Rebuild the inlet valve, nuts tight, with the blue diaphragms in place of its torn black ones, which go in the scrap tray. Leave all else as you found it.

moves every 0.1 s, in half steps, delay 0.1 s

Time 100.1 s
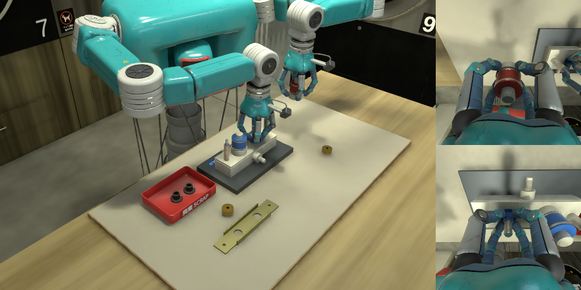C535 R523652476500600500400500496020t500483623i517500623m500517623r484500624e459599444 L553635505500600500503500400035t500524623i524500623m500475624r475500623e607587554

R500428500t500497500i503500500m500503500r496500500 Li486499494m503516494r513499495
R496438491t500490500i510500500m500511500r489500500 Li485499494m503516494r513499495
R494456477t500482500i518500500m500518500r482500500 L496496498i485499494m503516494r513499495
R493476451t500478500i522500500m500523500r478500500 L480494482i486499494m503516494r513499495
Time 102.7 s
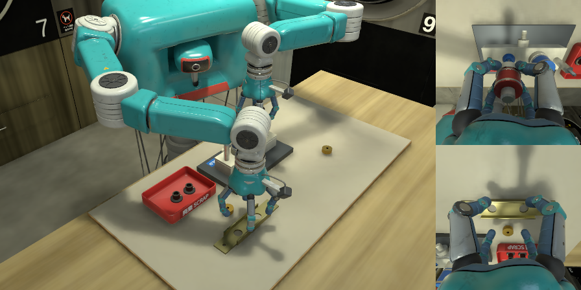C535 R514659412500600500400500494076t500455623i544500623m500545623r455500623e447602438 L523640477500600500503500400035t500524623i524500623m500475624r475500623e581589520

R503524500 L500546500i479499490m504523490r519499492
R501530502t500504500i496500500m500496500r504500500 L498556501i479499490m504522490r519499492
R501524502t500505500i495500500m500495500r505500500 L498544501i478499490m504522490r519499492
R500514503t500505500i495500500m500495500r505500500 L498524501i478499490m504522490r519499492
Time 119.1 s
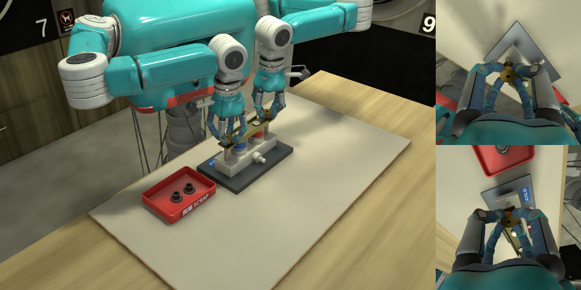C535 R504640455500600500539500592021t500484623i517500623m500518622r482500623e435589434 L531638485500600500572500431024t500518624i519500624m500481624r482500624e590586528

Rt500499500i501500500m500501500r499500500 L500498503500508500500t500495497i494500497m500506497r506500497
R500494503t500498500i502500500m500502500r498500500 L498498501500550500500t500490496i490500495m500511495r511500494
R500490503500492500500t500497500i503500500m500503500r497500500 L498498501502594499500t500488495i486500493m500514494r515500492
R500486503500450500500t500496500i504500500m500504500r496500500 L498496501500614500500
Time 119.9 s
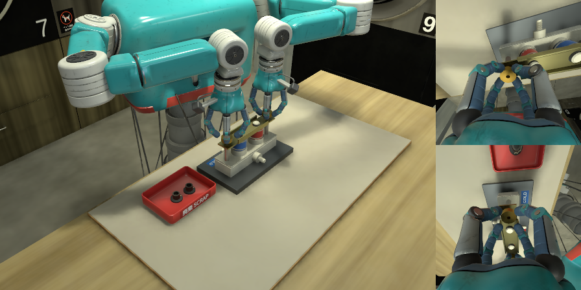C535 R504637455500600500492500600033t500477623i523500623m500524623r477500623e435588434 L531638485500600500469500405021t500516623i518500623m500482623r483500623e590588528

R500498503499378498500 L500496503500622500500
R501496502498380501500 L498496501500622500500
R500496503498380501500 L500496503500620500500
R500498503500380500500 L500496503500620500500
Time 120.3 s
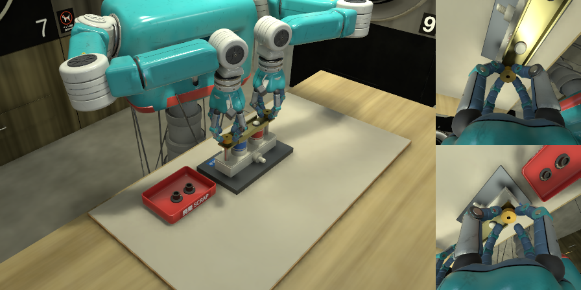C535 R504637456500600500418500557034t500476623i524500623m500524623r476500623e436590434 L531639485500600500407500464021t500516623i518500623m500482623r483500623e590590527

R498498501500380500500 L498498501500620500500
R500498503500380500500 L500496500500620500500
R500498503500380500500 L500496500500622500500
R498498501499378498500 L500496500500622500500
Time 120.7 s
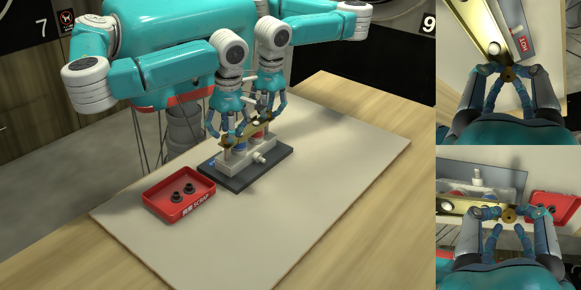C535 R504637456500600500404500472034t500476623i524500623m500524623r476500623e436591434 L531639485500600500413500550021t500516623i517500623m500482623r483500623e590592527

R498496501499378498500 L500496500500620500500
R498496501500380500500 L498498501500620500500
R500498503498380501500 L498496501500620500500
R500498503500380500500 L498496501500622500500
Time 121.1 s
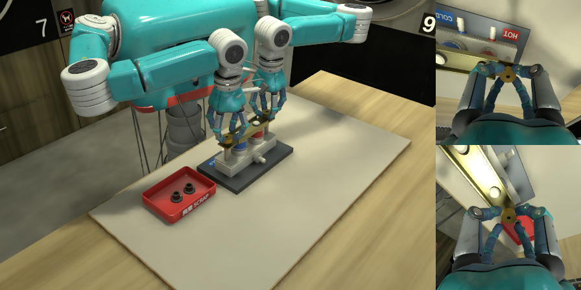C535 R504637456500600500462500408034t500476623i524500623m500524623r476500623e436593434 L531639485500600500484500599021t500516623i517500623m500482623r483500623e590593527

R497500502500380500500 L498496501500614500500t500493496i490500495m500510495r511500495
R496506501500380500500e500502500 L498496501500572500500t500497499i497500499m500504499r504500499
R498514501498388501500t500504500i496500500m500497500r504500500 L498496501500528500500t500501500i501500500m500499500r499500500
R498510501500430500500t500505500m500496500r505500500 L498492501t500502500i502500500m500498500r498500500
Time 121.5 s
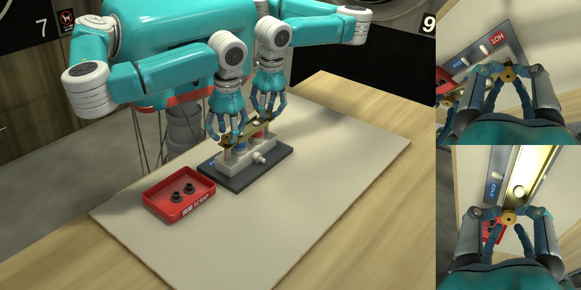C535 R504638456500600500547500412034t500476623i524500623m500524623r476500623e436594434 L531639485500600500547500588023t500517623i518500623m500481623r482500624e590594527

R498502501500474500500t500505500i496500500r505500500 L498490501t500503500i503500500m500497500r497500500
Rt500505500i495500500m500496500r505500500 L498492501499498498500t500504500i504500500m500496500r496500500
Rt500505500i495500500m500501500r505500500 Lt500505500i504500500r496500500
Rt500501499i499500499m500499499r502500499
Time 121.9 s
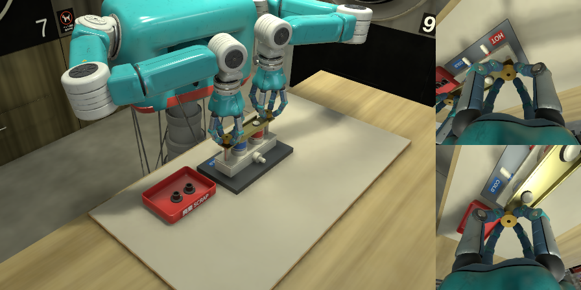C535 R504639456500600500564500423026t500482624i519500623m500521623r481500624e436594434 L531637485500600500548500588030t500521624i522500623m500478623r478500624e590594527

Rt500504497i494500497m500493497r507500496
R501498502500508500500t500508496i489500495m500487495r512500494 L498496501500492500500
R501498502500548500500t500509496i487500494m500486495r514500494 L498490501500450500500
R501496502500592500500m500488495r513500494 L500486503500406500500
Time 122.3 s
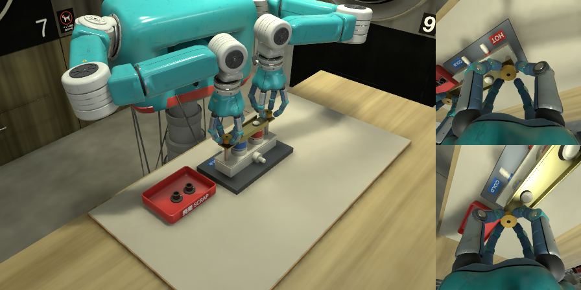C535 R504640456500600500559500419023t500483623i518500623m500519622r482500623e436594434 L531637485500600500542500591035t500524624i524500623m500476623r476500624e589594527

R501496502500616500500 L500490503498384501500
R501496502499620498500 L500496500498380501500e502486503
R501496502499620498500 L500498500500380500500
R500496500502620499500 L498496501500380500500
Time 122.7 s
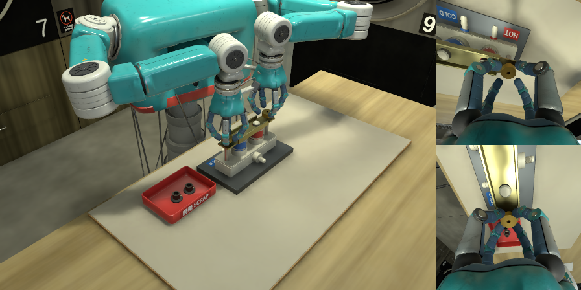C535 R504640456500600499480499402023t500483623i518500623m500519622r482500623e436594434 L531636485500600500460500592035t500524624i524500623m500476623r476500624e590591527

R500496500502620499500 L498496501500380500500
R498496501500622500500 L501496502498380501500
R498496501500622500500 L501498502497378500500
R498496501500620500500 L500498503499378498500
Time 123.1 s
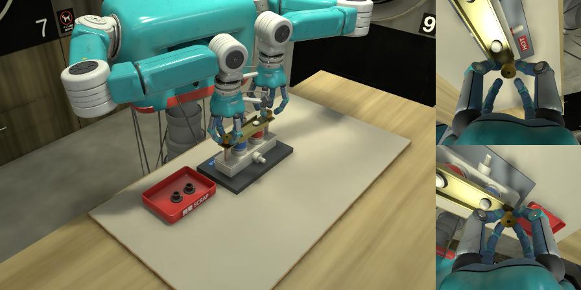C535 R504640456500600500411500454022t500483623i518500623m500519622r482500623e436593434 L531636485500600500404500527035t500524624i524500623m500476623r476500624e590589527

R498496501500620500500 L498498501500380500500
R498496501500620500500 L498496501500380500500
R498496501500620500500 L498496501500380500500
R498496501500620500500 L498498501498380501500
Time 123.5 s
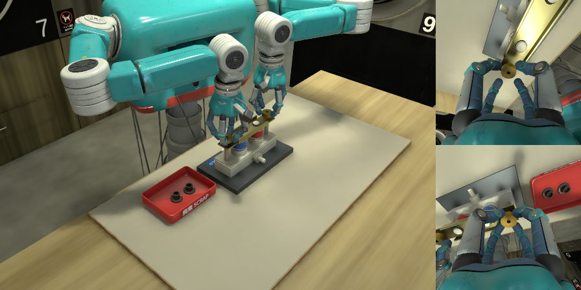C535 R504640455500600500408500540022t500483623i518500623m500519622r482500623e436592434 L531636485500600500419500442035t500524624i524500623m500476623r476500624e589587528

R498496501500622500500 L501498502497380500500
R500496503500622500500 L500496503500380500500
R498496504500620500500 L498496501500380500500
R500496503500620500500 L500500503500378500500e501482504
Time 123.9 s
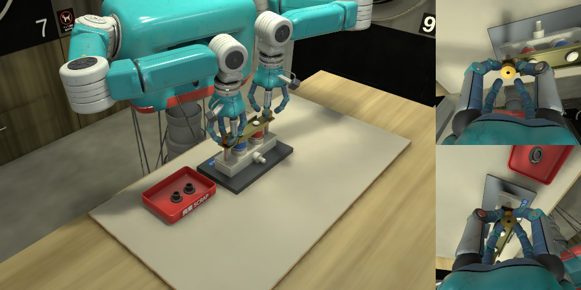C535 R504640455500600500473500596022t500483623i518500623m500519622r482500623e435591434 L531636485500600500493500400035t500524624i524500623m500476623r476500624e590585528

R500496503500620500500 L500506503500378500500
R498496504500612500500t500506497i491500496m500491497r510500496 L500512503500388500500t500495500i495500500m500505500r506500500
R500496503500572500500t500502499i497500499m500497499r503500499 L500510503500430500500t500494500m500506500
R500496503500528500500t500499500i501500500m500501500r499500500 L500502503t500494500i494500500m500506500r507500500
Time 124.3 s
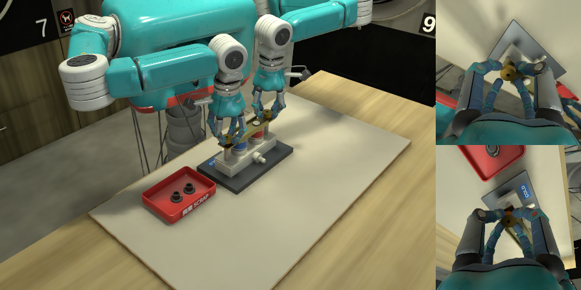C535 R504640455500600500552500585023t500483623i518500623m500519622r482500623e435590434 L531638485500600500569500428030t500522624i522500624m500478624r479500624e589582528

R500492503t500498500i502500500m500502500r498500500 L498498501499496498500t500494499i494500499m500506499r505500499
R498490501500492500500t500497500i503500500m500504500r497500500 Lt500498499i498500499m500502499r503500498
R498486501500450500500t500497500i504500500m500504500r497500500 Lt500495498i493500497m500508497r508500496
R498484501500406500500i503500500m500501500 L498498501500510500500t500492496i488500495m500513494r513500494
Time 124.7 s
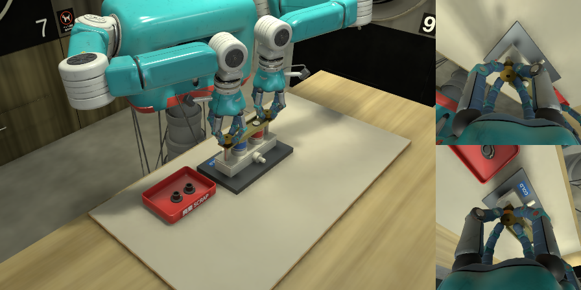C535 R504639456500600500552500586029t500479623i521500623m500522623r479500623e435589434 L531638485500600500572500431025t500519624i519500624m500480624r481500624e589582528

R500488500499384498500t500498500m500501500r498500500 L498498501500550500500t500490495i485500493m500516493r516500493
R500494500500380500500t500498500i501500500r498500500 L498498501500592500500t500492496i488500494m500513494r513500494
R500498503498380501500i501500500 L498496501500614500500t500494497i490500495m500511495r511500495
R501498502500380500500 L500496500500620500500i491500496
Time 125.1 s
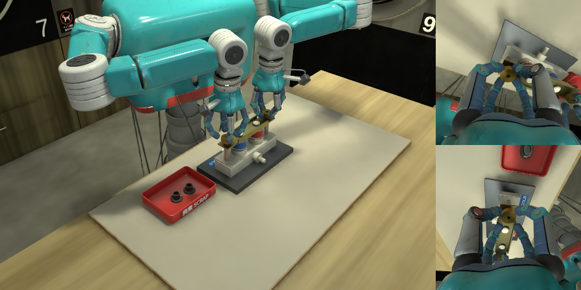C535 R504637455500600500470500596033t500477623i523500623m500523623r477500623e435590434 L531639485500600500535500406023t500518623i518500623m500482623r482500623e589584528

R500498503500378500500m500501501 L500496500500622500500
R500498503500378500500 L498496501500620500500r511500496
R500498503500380500500 L498496501500620500500t500493497i489500495m500512495r512500495
R500496503500380500500 L498498501500622500500t500492496m500513494r513500494
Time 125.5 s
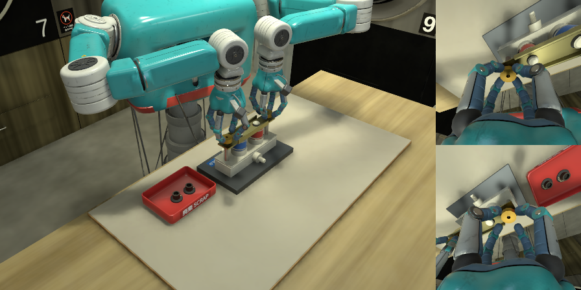C535 R504637456500600500407500537034t500476623i524500623m500524623r476500623e436591434 L531638485500600500449500414023t500518623i518500623m500482623r482500624e590587528

R498496501499380498500 L498498501500622500500t500493497i490500496m500511495r511500495
R498498501499380498500 L498496501500620500500
R498498501500380500500 L498496501500620500500
R500498503500380500500 L498496501500620500500
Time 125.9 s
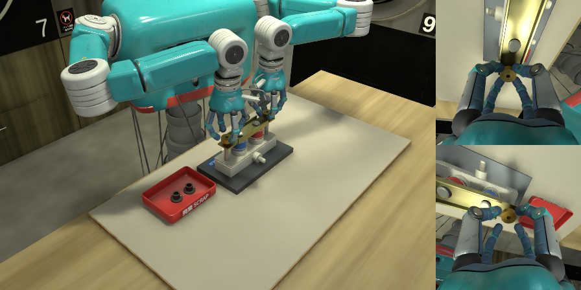C535 R504637456500600500413500451035t500476623i524500623m500524624r476500623e436593434 L531639485500600500401500486023t500518623i518500623m500482623r482500623e590589528

R500498503500378500500 L498496501500622500500i489500495m500512495r512500495
R498496501498378501500 L498498501500622500500m500513494r513500494e500504500
R498496501498380501500 L498498501500620500500t500492497i488500495
R497498502500380500500 L498496501500620500500t500491496i487500494m500515493r515500493
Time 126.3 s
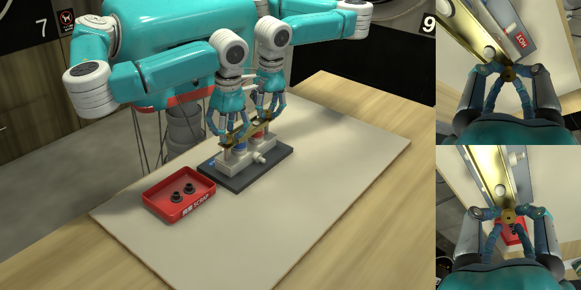C535 R504637456500600499483499401035t500476623i524500623m500524624r476500623e437594434 L531639485500600500427500568023t500518623i518500623m500482623r482500623e590591527

R497508502500380500500 L498496501502620499500
R498514501500388500500t500504500i496500500m500495500r505500500 L498496501500620500500t500492496i489500495m500512494r513500494
R498510501500430500500t500505500m500494500 L498496501500620500500t500493497i490500496m500511495r511500495
Rt500505500i496500500m500494500r506500500 L500496503500614500500t500495498i493500497m500508497r508500497
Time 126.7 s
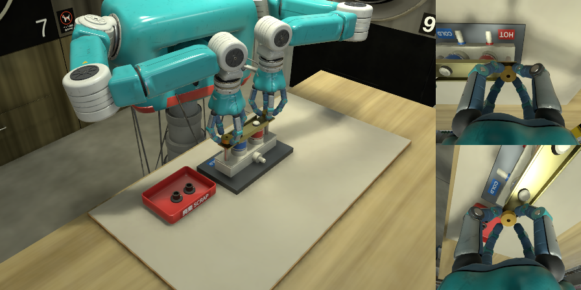C535 R504639456500600500561500421031t500478623i522500623m500522624r478500623e436596434 L531639485500600500506500600022t500518623i518500623m500482623r482500623e590592527

R498498501500496500500t500505500i495500500m500494500r506500500 L498498501500574500500t500498499i497500499m500503499r503500499
Rt500505500m500498499r506500500 L498496501500528500500t500501500i501500500m500499500r499500500
Rt500501500i495500500m500499499r501500499 L500494503t500502500i502500500m500498500r498500500
Rt500502499i498500499m500495498r505500498 L500490503t500503500i503500500m500497500r497500500
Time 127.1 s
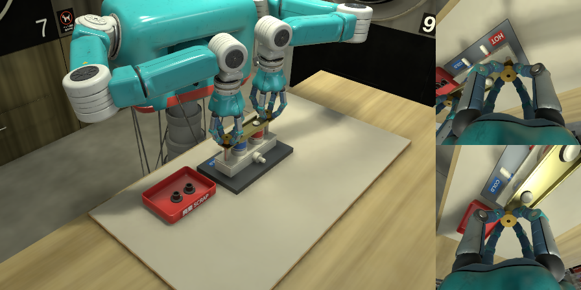C535 R504639456500600500564500423023t500483624i518500623m500519624r482500624e436596434 L531638485500600500548500588025t500519623i519500623m500481624r480500624e590593527

Rt500506497i493500497m500489496r510500496 Lt500504500i504500500m500496500r496500500
Rt500508496i491500495m500486494r513500494 Lr496500500
Rm500487495
Rm500488495r512500495
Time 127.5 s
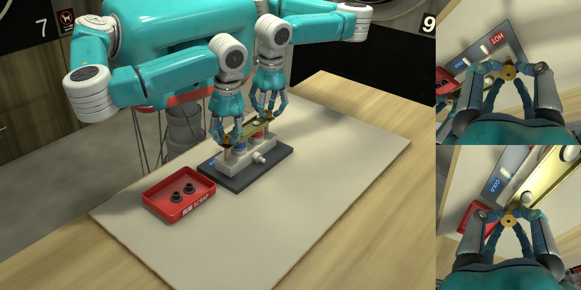C535 R504640456500600500564500423021t500483623i517500623m500518624r482500624e436596434 L531638485500600500548500588033t500523623i523500623m500477624r477500624e590593527

R500496503500508500500 L498496501500492500500i501500500
R500496503500548500500 L498492501500450500500
R500496503500592500500 L498486501499406498500
R501496502499616498500 L498488501499384498500
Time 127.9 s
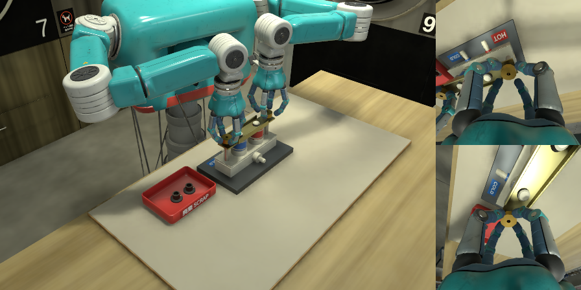C535 R504640456500600500544500410021t500484623i517500623m500518624r482500624e436596434 L531637485500600500525500597034t500524623i524500623m500476624r476500624e590592527

R501496502499620498500 L498494501500380500500
R501496502502620499500 L500498503498380501500e503484505
R501496502502622499500 L501498502498380501500
R500496503500622500500 L500496500500378500500
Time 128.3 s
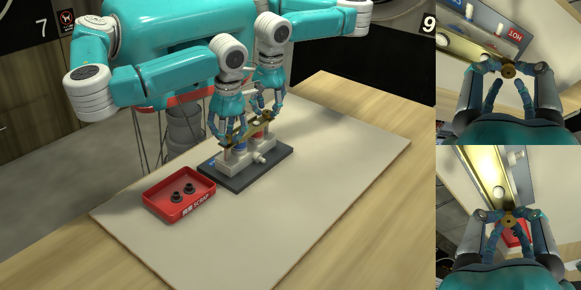C535 R504640456500600500459500409021t500484623i517500623m500518624r482500624e436595434 L531636485500600500441500581034t500524623i524500623m500476624r476500624e590589527

R500498500500620500500t500508497i489500496m500486494r514500494 L498496501500378500500
R500498500499620498500t500509496i488500494m500485493r515500493 L498496501500380500500
R498496501499620498500t500508496i489500495m500486494r513500494 L500496503497380500500
R498496501500620500500t500507497i491500496m500488495r511500495 L501498502499380498500
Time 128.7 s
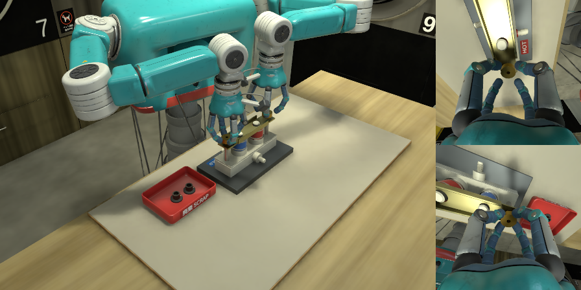C535 R504640456500600500403500474021t500484623i517500623m500518624r483500624e436595434 L531636485500600500400500505034t500524623i524500623m500476624r476500624e589587528

R498496501500622500500 L498498501500380500500
R498498501500622500500 L498498501498380501500
R498498501500620500500 L500498503498378501500
R498496501500620500500 L500496503500378500500
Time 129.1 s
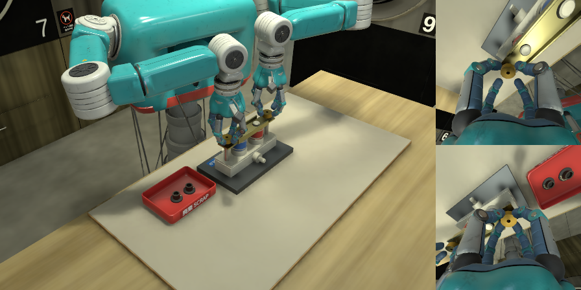C535 R504640455500600500419500559021t500483623i517500623m500518624r483500624e436594434 L531636485500600500433500426034t500524623i524500623m500476624r476500624e589585528

R498496501500620500500 L498496501500380500500
R498498501500620500500 L500496500499380498500
R498498501500622500500 L501500502499380498500
R500496503500622500500 L500506503500380500500
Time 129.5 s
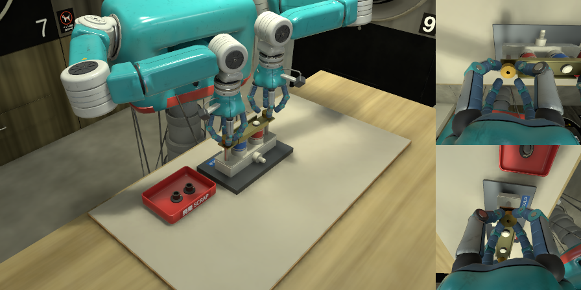C535 R504640455500600500495500600021t500483623i517500623m500518624r483500624e436593434 L531636485500600500516500401034t500524623i524500623m500476624r476500624e589582528

R500496503500612500500t500505497i493500497m500491496r509500496 L500514503500388500500t500495500i495500500m500506500r506500500e498490501
R500498503500572500500t500502499i498500499m500497499r503500499 L500510503500430500500t500494500i494500500r507500500
R500496503499528498500t500499500i501500500m500501500r499500500 L498502501498474501500t500494499m500506499r507500499
R498494501t500498500i502500500m500502500r498500500 L498498501t500494499i494500499m500507499r507500499
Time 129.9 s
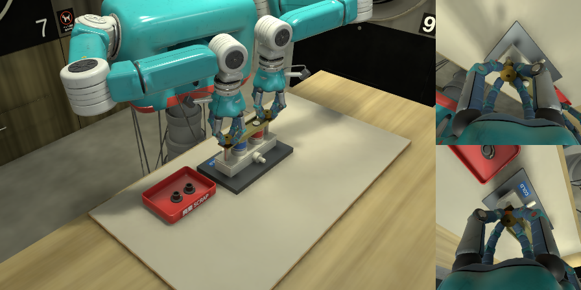C535 R504640455500600500557501582022t500483623i518500623m500519624r482500624e436592434 L531638485500600500572500431025t500519624i520500624m500481624r480500624e589580529

R498490501500490500500t500497500i503500500m500503500r497500500 L498498501500500500500t500499499i494500499m500502499r502500499
R498484501500450500500t500496500i504500500m500504500r496500500 Lt500498499i497500498m500504498r504500498
R501484502500406500500t500495500i504500500m500505500r495500500 L498498501500510500500t500495498i492500497m500509496r509500496
R501488502500384500500i503500500m500503499r496500499 L498498501500550500500t500493497i490500495m500511495r512500495
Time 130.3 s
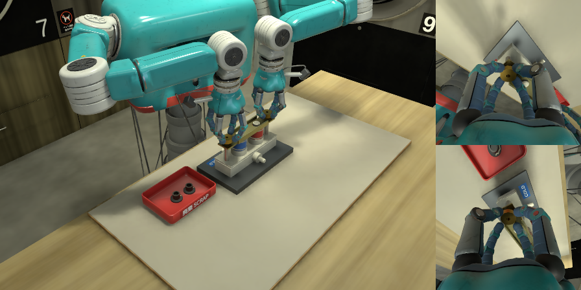C535 R504638455500600500535500594030t500479623i522500623m500522624r478500624e435592434 L531638485500600500572500431023t500518623i518500623m500482623r482500624e589580529

R500494503500380500500r498500499 L498496501500592500500r511500495
R498498501498380501500 L498496501500614500500
R498498501498380501500 L498496501500620500500i491500496
R501498502500380500500 L498496501500620500500
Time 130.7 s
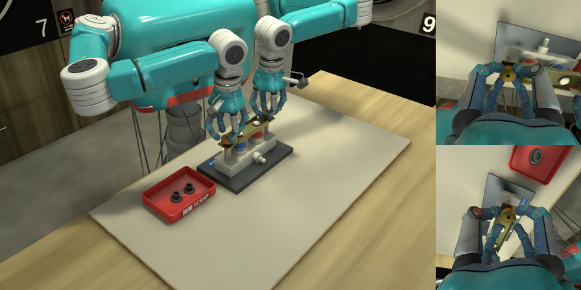C535 R504637455500600500450500587035t500476623i524500623m500524623r476500623e436592434 L531639485500600500513500401022t500517623i518500623m500482623r483500623e589583528

R500498503500378500500 L498496501500620500500
R498498501500378500500 L498496501500622500500
R500496503500380500500 L498496501500622500500
R500496503500380500500 L498496501500620500500
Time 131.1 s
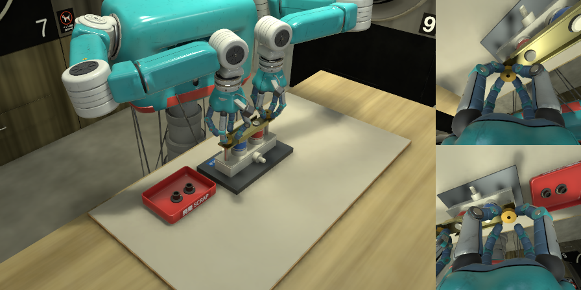C535 R504637456500600500401500515035t500476623i524500623m500524623r476500623e436593434 L531639485500600500431500428022t500517623i518500623m500482623r483500623e590586528

R500496503499380498500 L498496501500620500500
R498498501499380498500 L498496501500622500500e499504498
R497498502500380500500 L498496501500622500500
R497498502498380501500 L498496501500620500500
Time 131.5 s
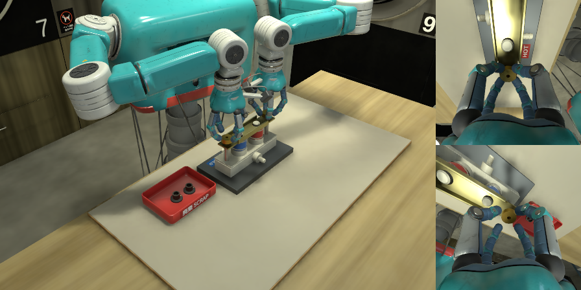C535 R504637456500600500426500433035t500476623i524500623m500524623r476500623e436594434 L531639485500600500400500508022t500517623i517500623m500482623r483500623e590588528

R500496503500380500500 L498496501500620500500t500493497i490500495m500512495r512500495
R498496501500378500500 L498496501500620500500i489500495
R498498501500378500500 L498496501500620500500t500492496m500513494r513500494
R498508501500380500500 L498496501500622500500t500491496i488500494m500514494r514500493
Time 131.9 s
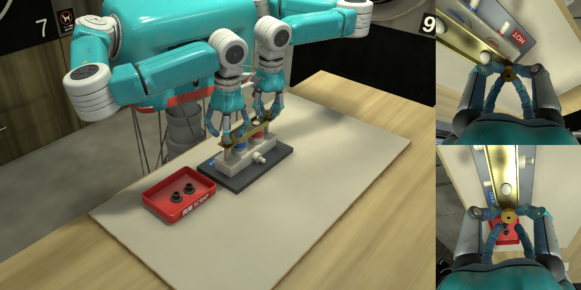C535 R504637456500600500505500400035t500476623i524500623m500524623r476500623e437595434 L531639485500600500443500582021t500517623i517500623m500482623r482500623e590590527

R498514501500388500500t500505500i496500500m500496500r504500500 L498496501500622500500i487500494
R498510501500430500500t500506500i495500500r505500500 L498496501500620500500
R498502501499474498500t500506500i495500500m500495500r505500500 L500496503500612500500t500493497i490500496m500510495r511500495
Rt500506500i495500500m500495500r505500500 L500496503500572500500t500498499i497500499m500504499r504500499
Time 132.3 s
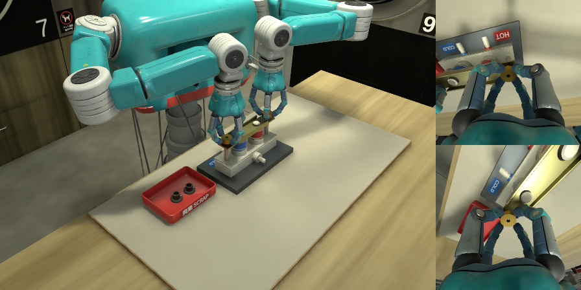C535 R504639456500600500564500423027t500480623i520500623m500521623r479500623e436597434 L531639485500600500528500596021t500517623i517500623m500483623r483500623e590592527

R498496501500500500500t500501500i495500500m500495500r501500500 L498496501502528499500t500501500i501500500m500499500r499500500
Rt500502499i498500499m500498499r502500499 L498494501t500502500i502500500m500498500r498500500
Rt500506497i493500497m500493497r507500497 L498490501t500503500i503500500m500497500r497500500
Rt500509496i490500495m500490495r511500495 Lt500504500i504500500m500496500r496500500
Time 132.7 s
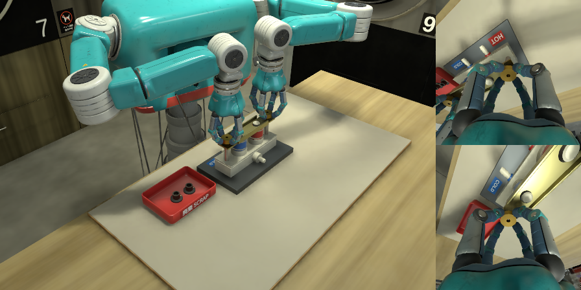C535 R504639456500600500565500424025t500481624i518500624m500520624r480500623e436597434 L531638485500600500548500588025t500519623i519500623m500480624r480500624e590592527

Lt500504500i504500500m500495500r495500500
Ri491500496 Lt500503500i503500500
Rr509500496 Lm500498499r498500499
R500496503500510500500 L500496503500492500500
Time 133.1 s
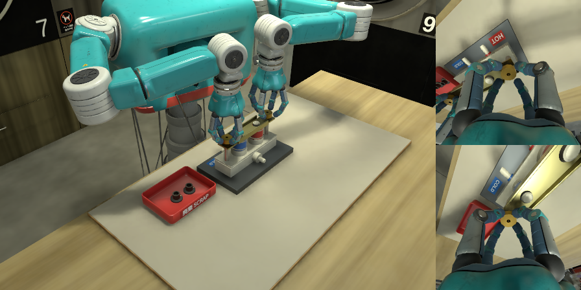C535 R504640456500600500564500424023t500483623i518500623m500519623r481500623e436597434 L531638485500600500548500588034t500524623i523500623m500476624r476500624e590592527

R500496503500550500500 L500490503498450501500i501500500e498486501
R500496503500592500500 L498486501497406500500
R500498503500614500500 L498488501499384498500
R501498502500620500500 L500496503500380500500
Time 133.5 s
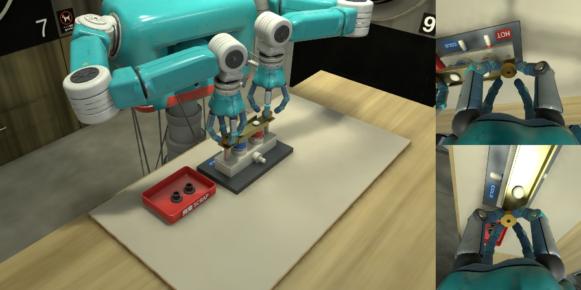C535 R504640456500600500524500403023t500483623i518500623m500519623r481500623e436597434 L531636485500600499504501600035t500524623i524500623m500476623r476500623e590589528

R501496502500620500500i490500495m500490495r510500496 L500498500500380500500
R498496501500620500500 L498498501498380501500
R498496501500620500500t500508496m500489495 L498496501498380501500
R498496501500622500500r511500495 L500496503500380500500
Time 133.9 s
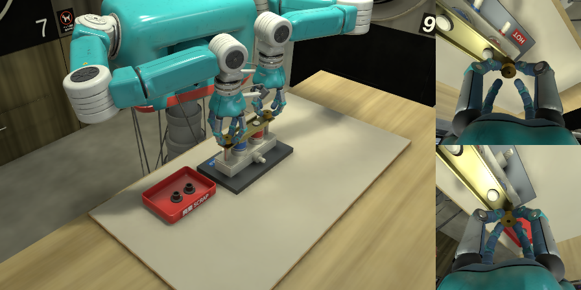C535 R504640456500600500440500420023t500483623i518500623m500519623r481500623e436596434 L531636485500600500425500566035t500524623i524500623m500476623r476500623e589588528

R498496501500622500500e500496500 L498496501500378500500e498482501
R498496501500620500500 L498498501500378500500
R498496501500620500500 L500496500499380498500
R498496501500620500500i489500495 L500498503499380498500
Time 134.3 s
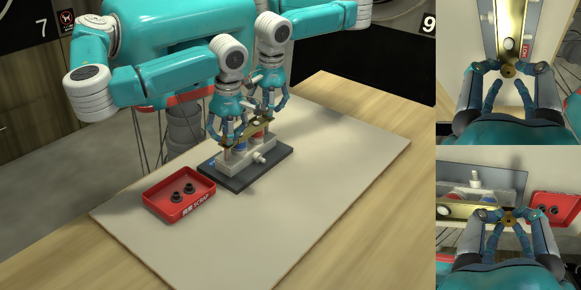C535 R504640456500600500400500496022t500483623i518500623m500519623r481500623e436596434 L531636485500600500402500483035t500524623i524500623m500476623r476500623e589585528

R498496501500620500500 L500498503498380501500
R498496501500622500500m500489495 L500496503498380501500
R498496501500622500500t500509496 L500496503500380500500
R498496501500620500500 L498498501500378500500
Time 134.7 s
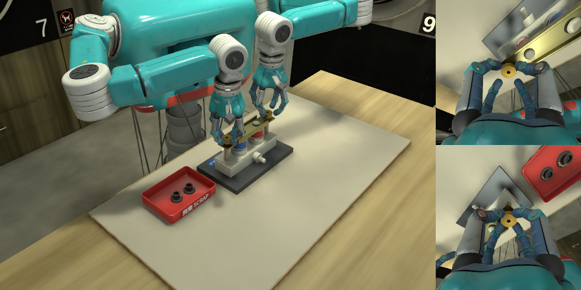C535 R504640455500600500435500576022t500483623i518500623m500519623r481500623e436595434 L531636485500600500451500413035t500524623i524500623m500476623r476500623e589582529

R500496503500620500500i488500495m500488495r512500495 L500498500500378500500e498478504
R500496503500620500500 L501498502499380498500
R500496503500620500500t500510496i487500494m500487495 L500506503499380498500
R500496503500614500500t500507497i490500496m500490496r509500496 L500514503500388500500t500496500i495500500m500503500r504500500
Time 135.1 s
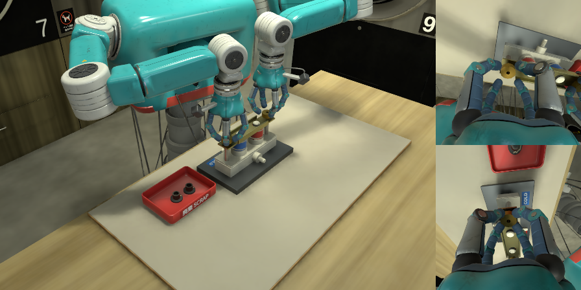C535 R504640455500600500517500599022t500483623i518500623m500519623r482500623e436595434 L531636485500600500537500407035t500524623i524500623m500476623r476500623e589578529

R500496503500574500500t500503499i497500499m500497499r503500499 L498510501498430501500t500495500m500504500
Rt500499500i501500500m500501500r499500500 Lt500495500i494500500m500504500r504500500
R500492503t500498500i502500500m500502500r498500500 L500498503500496500500t500495500i494500500m500504500r504500500
R498490501500492500500t500497500i503500500m500503500r497500500 Lt500495500i499500499m500504500r504500500
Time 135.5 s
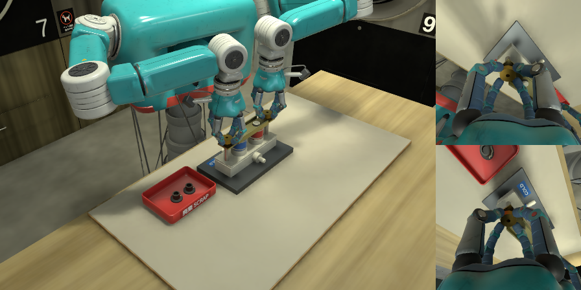C535 R504640456500600500557500582025t500481624i519500623m500520623r480500623e436594434 L531638485500600500572500431027t500519623i520500624m500479623r479500623e589578529

R498486501500450500500t500496499i504500499m500504499r496500499 Lt500500499i500500499m500499500r505500500
R498484501500406500500m500503500r497500500 L498498501500510500500t500497498i494500497m500504498r504500498
R501488502500384500500t500497500i503500500 L498498501500550500500t500493497i488500496m500509496r508500496
R501494502499380498500 L498498501500592500500t500492497i488500496m500510496r508500496
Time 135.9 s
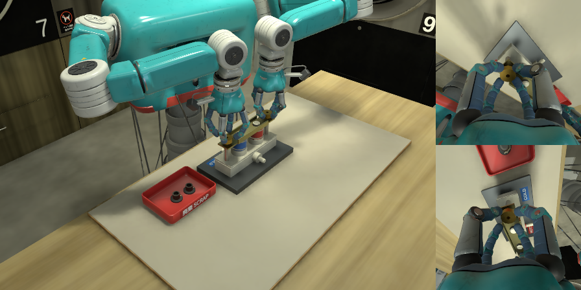C535 R504637455500600500515500599033t500477623i523500622m500523623r477500623e436593434 L531638485500600500567500426025t500518623i519500623m500480623r481500623e589578529

R498498501499380498500t500499500 L498496501500614500500
R498498501498380501500 L497496502500620500500t500494497r509500496
R500498503498378501500 L497496502500622500500
R500496503500378500500 L498496504500622500500t500493497i489500495m500510496
